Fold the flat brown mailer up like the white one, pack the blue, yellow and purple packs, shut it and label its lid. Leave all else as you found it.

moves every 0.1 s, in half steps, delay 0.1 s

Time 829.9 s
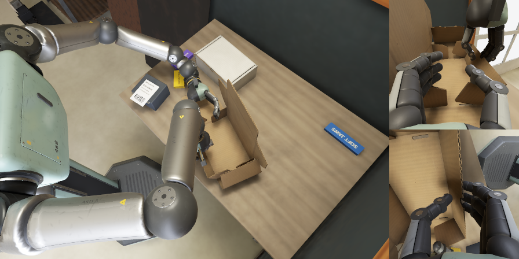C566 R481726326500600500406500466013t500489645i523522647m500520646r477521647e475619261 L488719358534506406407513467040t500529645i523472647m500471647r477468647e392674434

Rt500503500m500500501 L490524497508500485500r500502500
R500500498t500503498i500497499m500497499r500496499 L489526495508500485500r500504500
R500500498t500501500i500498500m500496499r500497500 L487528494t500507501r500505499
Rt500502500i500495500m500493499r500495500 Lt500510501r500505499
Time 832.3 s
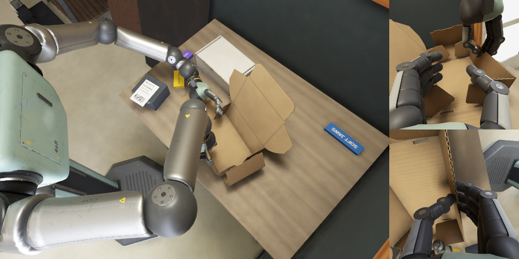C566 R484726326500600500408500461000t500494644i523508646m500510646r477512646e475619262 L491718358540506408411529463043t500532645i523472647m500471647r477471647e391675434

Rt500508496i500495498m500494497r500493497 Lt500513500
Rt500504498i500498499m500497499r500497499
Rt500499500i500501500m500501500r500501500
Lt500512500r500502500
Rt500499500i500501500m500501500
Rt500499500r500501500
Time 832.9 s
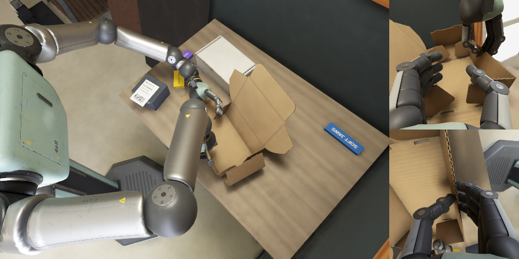C566 R485726326500600500408500461002t500493644i523510647m500512647r477514647e475619262 L491718358540506409412529463042t500531645i523472647m500471647r477471647e391675434

Rt500498500i500502500m500501500r500501500
Rt500493500i500506499m500505499r500505499 Lt500512501
Rt500488500i500509499m500510499r500509499
Rt500486501i500510500m500511500r500510500
Rm500507500r500506500
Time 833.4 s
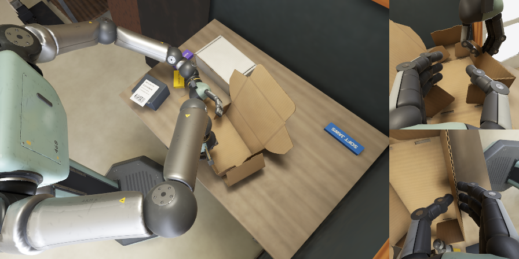C566 R485726326500600500408500461015t500486644i523516646m500518646r477520646e475619262 L491718358540506409412529463042t500531645i523472647m500471647r477471647e391675434

Rt500493501m500502501 Lt500511501
Rr500499500 Lr500503500
R498480498m500499500r500498500
R500450498
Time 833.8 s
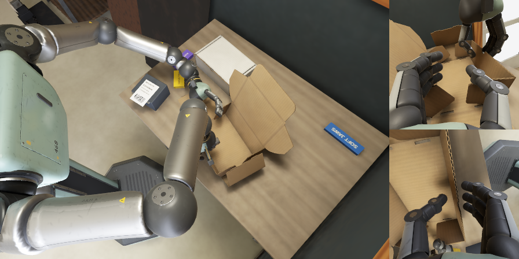C566 R484725326500600500408500461028t500478645i523522646m500523647r477524646e475618261 L491718358540506409412529463042t500531645i523472647m500471647r477471647e391675434

R504430498502506496500t500499500 Lt500511501
R510426497505516493500e495454477 Lt500510501
R519446492509532489500
R527476493512544485500 Lr500502499
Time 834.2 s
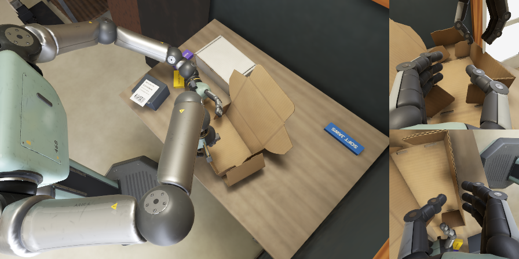C566 R486710326505600503405505470028t500477645i523522646m500522646r477522646e474609256 L491718358540506409412529463042t500531645i523472647m500471647r477472647e391675434

R531496492514548484500
R533502492514550482500 L486530496
R533502494515552480500 Lr500501500
R531500494515550480500
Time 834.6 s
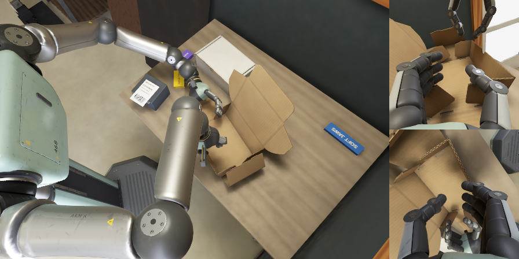C566 R494709324520598508402519508028t500477645i523522646m500522646r477522646e474612250 L491718358540506409412529463041t500530645i523472647m500471647r477472646e391675434

R529498493515550480500 Lt500511500
R531500494514550482500e501506506 Lr500501500
R531500494514550482500
R533500496515550480500 Lr500501500
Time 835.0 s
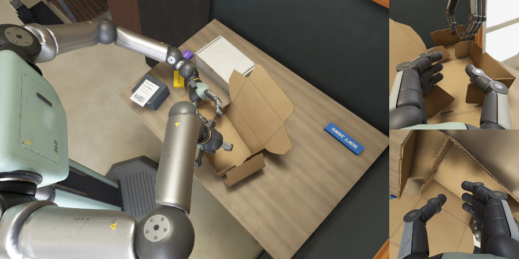C566 R501709323537593508416529546028t500477645i523522646m500522646r477522646e474614251 L491718358540506409412529463041t500530645i523472647m500471647r477472646e391675434

R531500496515550480500
R531500496514550482500e499492538
R533500494514552482500e498486550
R535502496515550480500e501514544
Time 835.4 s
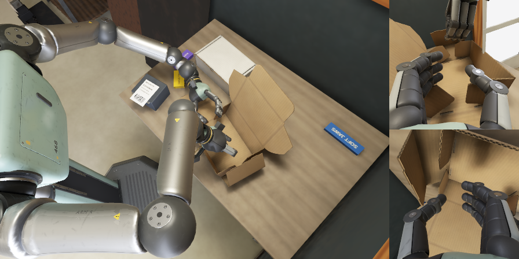C566 R509709322552586500445533577028t500477645i523522646m500522646r477522646e474613259 L491718358540506409412529463041t500530645i523472647m500471647r477472647e391675434

R539518495512540483500e503538529
R547542492507528491500 Lr500501500
R548554490505516495500 Lt500512501
R543556491
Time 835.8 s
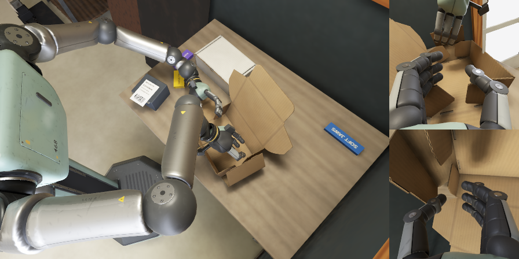C566 R517714321559581492470531590028t500477645i523522646m500522646r477522646e475620263 L491718358540506409412529463041t500530645i523472647m500471647r477472647e391675434

R535546494
R527536495 Lr500501500
R515520496
R504506497
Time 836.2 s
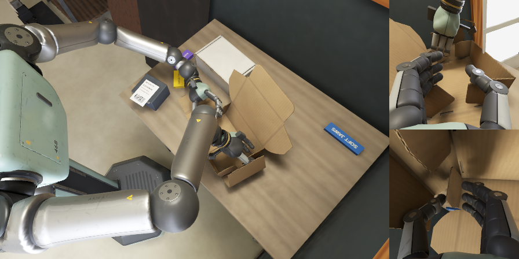C566 R525724320559580491473531591028t500477645i523522646m500522646r477522646e475627264 L491718358540506409412529463041t500530645i523472647m500471647r477472647e391675434

Lt500512501r500501500
hold
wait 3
R498500498 Lt500512500r500500499
hold
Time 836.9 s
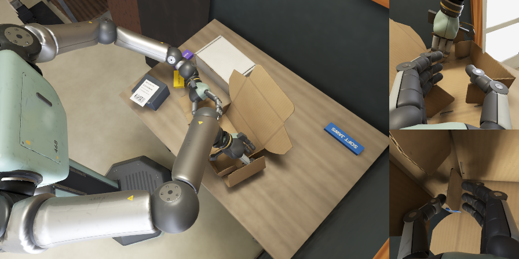C566 R526725319560580491472531591028t500477645i523522646m500522646r477522646e475627264 L491718358540506409412529463041t500530645i523472647m500471647r477471647e391675434

hold
Lr500501500
hold
Rt500503500i500498500m500498500r500498500
Rt500505500i500495500m500495500r500496500
Rt500505500r500496500 Lr500502500
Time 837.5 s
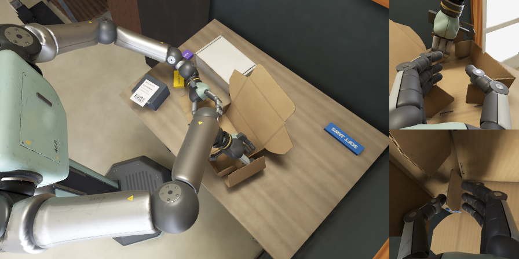C566 R526725319560580491472531591025t500478645i523520647m500520646r477521646e475627264 L491718358540506409412529463041t500530645i523472647m500471647r477470646e391675434

Rt500505500i500495500m500495500r500496500 Lt500512501
Rt500505500i500495500m500495500r500496500 Lr500503501
Rt500505500i500495500m500495500r500496500
Rt500505500i500495500m500495500r500496500 Lr500503500
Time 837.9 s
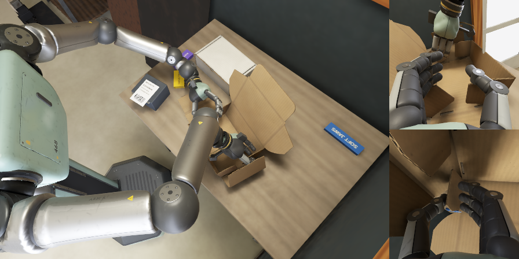C566 R526725319560580491472531591013t500484645i523514647m500514647r477516646e475627264 L491718358540506409412529463041t500530645i523472647m500471647r477471647e391675434

Rt500505500i500495500m500495500r500496500
Rt500505500i500495500m500495500r500496500
Rt500505500i500495500m500495500r500496500
Rt500505500i500495500m500495500r500496500
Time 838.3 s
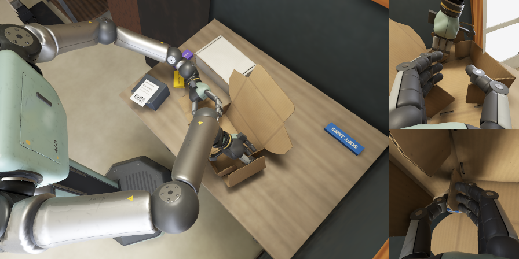C566 R526725319560580491472531591004t500488645i523509647m500509647r477512646e475627264 L491718358540506409412529463042t500531645i523472647m500471647r477472647e391675434

Rt500500499i500499500m500499500r500496500
Rt500500499r500496500 Lt500511501
Rt500500499r500495500
Rt500502499i500498499m500498499r500499500
Rt500512495i500493497m500493497r500496498
Rt500521489i500489495m500489495r500491495
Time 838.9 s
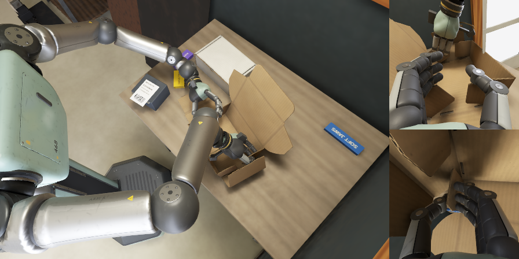C566 R526725319560580491472530591003t500488645i523508647m500508647r477508647e475627264 L491718358540506409412529463042t500531645i523472647m500471647r477472647e391675434

Rt500525486i500487494m500487494r500488494
Ri500487494m500487494 Lr500501499
R498500496t500523487
R497500492498502502500
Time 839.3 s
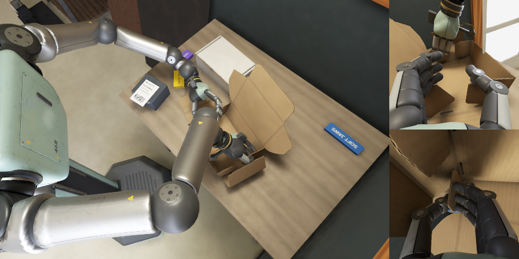C566 R526725319559580492472530591000t500490644i523507646m500507646r477507646e475627263 L491718358540506409412529463042t500531645i523472647m500471647r477472646e391675434

R493500489498504502500 L486530496500500502500
R491502489498504502500 L488532497500502504500t500510500
R490504487498506504500 L488532497500502504500
R486506484496506503500 L490530497499502506500
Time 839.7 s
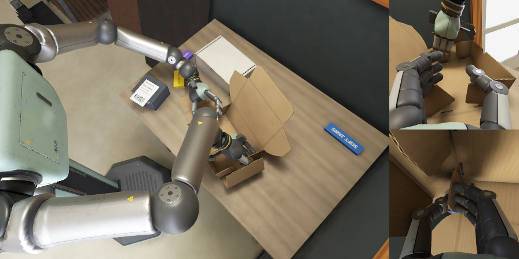C566 R524726318558581490474531592000t500490644i523507646m500507646r477507646e475628263 L491718357539506408411528464042t500531645i523472647m500471647r477472646e392674433

R484508482495506505500 L490532497499502508500r500500501
R482510480495508507500 L492532497499502508500
R483512478497510508500 L494532499499502508500t500509501r500499501
R483516478495510507500 L494532499497502508500
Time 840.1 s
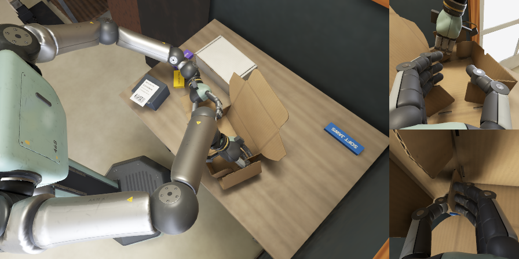C566 R521726315555582486477531592000t500490644i523507646m500507646r477506645e475628263 L491718356536506407409526466043t500532645i523472647m500471647r477472647e394674432

R483518478495510507500e499504512 L496532502497502510500
R485518478495510507500 L496532503499502510500t500507501r500498500
R485516478495508509500 L498530504501502510500t500505501r500496500
R486516478495508509500e499498510 L500528504499502510500t500504500
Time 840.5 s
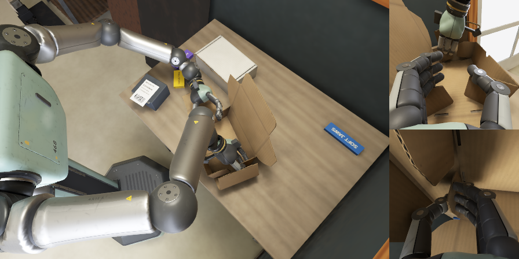C566 R517727312551584482481532593000t500490644i523506646m500507646r477507645e475628264 L491719355534505406408523468045t500534645i523472647m500471647r477474647e396674431

R490516481495508507500e500492514 L499528506499500510500t500502500r500495500
R494514485497508506500e501496510 L499524506499500510500t500501500
R495510487e499500506 L500522504t500499500r500496500
R497508488i500487494r500490497 Lt500499500r500496500
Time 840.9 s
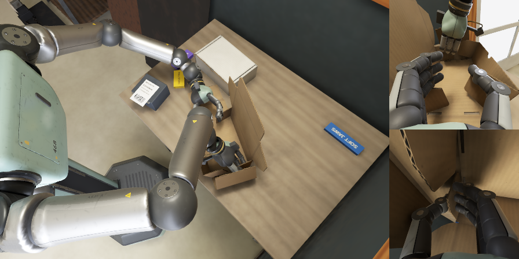C566 R515729310548585479483532593000t500490644i523507646m500507646r477506644e475626265 L492720355533506406407521469046t500535646i523472647m500471647r477472646e397675430

Lt500498500
hold
Lt500498499
Lt500498499
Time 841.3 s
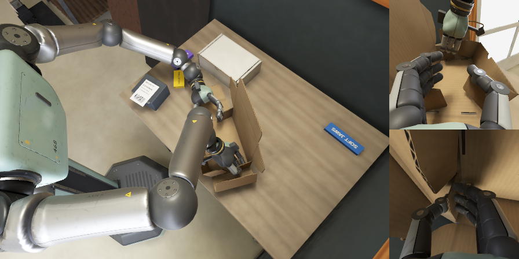C566 R515729310548585479484532593000t500490644i523506646m500507646r477507645e475626265 L491720355533506406407521469044t500533646i523472647m500471647r477472646e397674430

L498516504t500497499
L498506504
L498494504r500497501
L500484504
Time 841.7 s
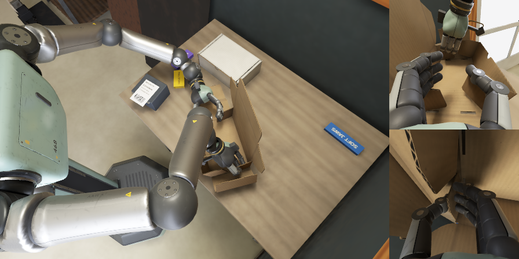C566 R515729310548585479484532593000t500490644i523506646m500507646r477507645e475626265 L491720355533506406407520469041t500530645i523472647m500471647r477470646e396674431

R499506494498502504500r500491497 L498476502500502504500
L494476501499502506500r500502500
R494508497 L492484503497500508500
R492508499 L490492503497498510500r500503499
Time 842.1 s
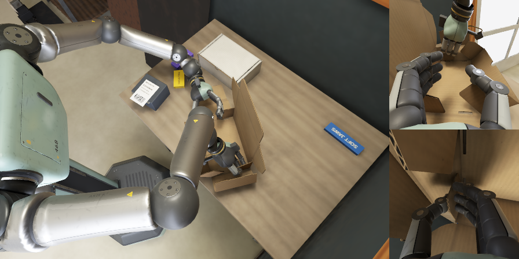C566 R515729309547586478484532593000t500490644i523506646m500506646r477506645e475626265 L491716357532507405406516469041t500530644i523472647m500471647r477469647e394672433

R490506501 L492496503497498508500
R490506503i500486493r500493498 L492496503497500508500e500494504
R487506505498498502500 L492498501497500508500e502494504
R487506507 L492498503497500508500
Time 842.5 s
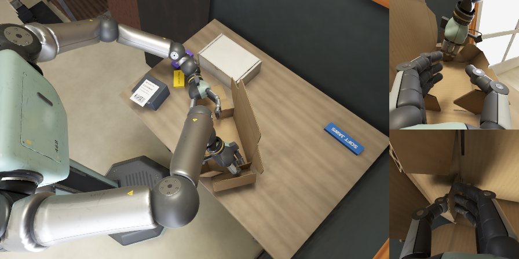C566 R514729310547586478484533593000t500490644i523507646m500506645r477505644e475626266 L489715358532507406406509469041t500530644i523472647m500471647r477472646e393672435

R487504507500498502500i500484492r500495499 L492498503497498508500
R489504507 L494498503499498508500
L494500501499500506500
L496498500
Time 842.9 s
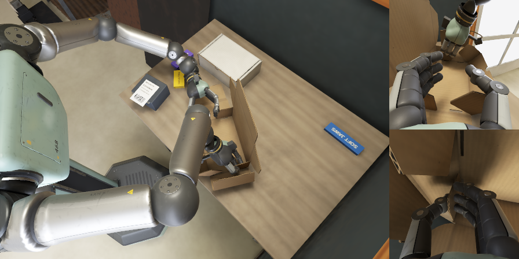C566 R512729311547586478484533593000t500490645i523507646m500506645r477504645e474627267 L488715359533507406405503467041t500530644i523472647m500471647r477472646e391672436

R494504501
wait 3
Rm500490496r500497499
L500498496
hold
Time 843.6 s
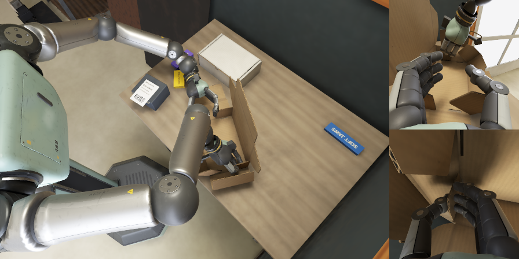C566 R512729311547586478484533593000t500490645i523507646m500506646r477504645e474627267 L488715359532507406405502468041t500530644i523472647m500471647r477472646e391672436

L500498496
hold
hold
hold
L519498506500510502500
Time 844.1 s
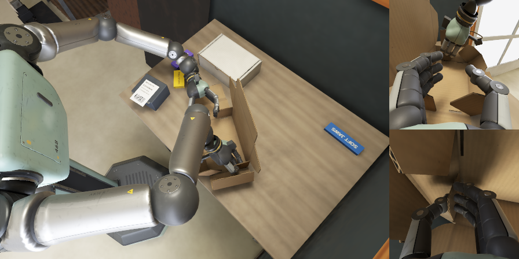C566 R512729311547586478484533593000t500490645i523507646m500506646r477504645e474627267 L488715358532507406405502468041t500530644i523472647m500471647r477472646e391672435

L539498515498518504500
L539504515500516504500
L521516509500510502500
L508518503
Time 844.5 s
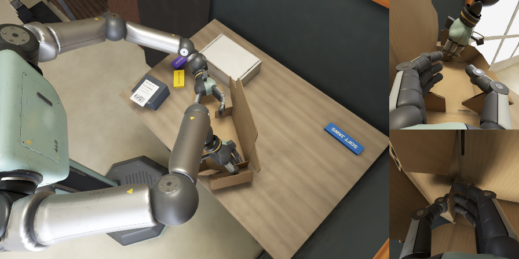C566 R512729311547586478484533593000t500490645i523507646m500506646r477505645e474626267 L494716361522507403403500478041t500530644i523472647m500471647r477472646e406667429

L500518498
L496514500502500502500
L496512500r500498501
hold
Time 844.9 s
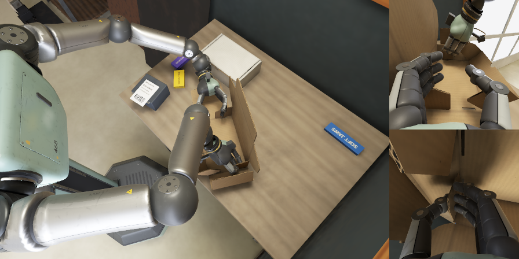C566 R512729311547586478484533593000t500490644i523507646m500506646r477505645e474627267 L495717361521506402402501479041t500530644i523472647m500471647r477473646e408667427

hold
R500500498500500500500
Lr500497500
hold
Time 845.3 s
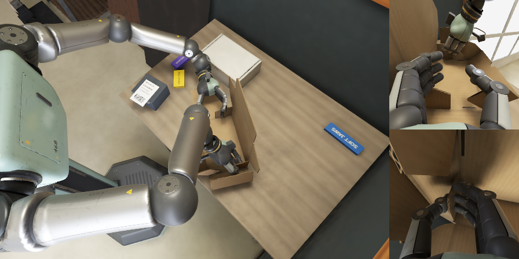C566 R512729311547585479484532593000t500490644i523507646m500506646r477505645e475627267 L495718361521507402402502479041t500530644i523472647m500471647r477473647e408667427

hold
R500500498500500500500 Lr500496501
Rt500524486i500483491r500496499
hold
Lr500497500
